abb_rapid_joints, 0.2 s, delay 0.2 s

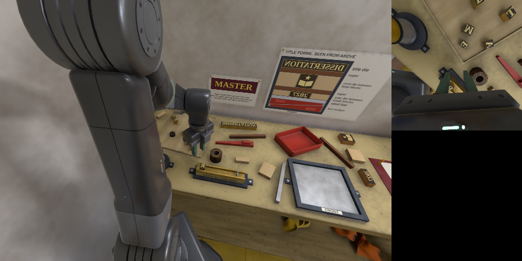R joints 36 19 109 0 53 -52, 298 -256 79, 0 0 -100, 27 -96 0, 32. Torso joints 378. Camera -97 -39 604, 65 -34 -68, -46 -89 0
MoveAbsJ [36.3,18.5,109.1,-0.1,52.5,-52.0], vmax, fine, tool0;
g_MoveTo 31.9;
Set_torso [377.9];

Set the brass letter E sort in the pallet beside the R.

MoveAbsJ [31.5,26.9,102.1,0.2,50.8,-8.5], vmax, fine, tool0;
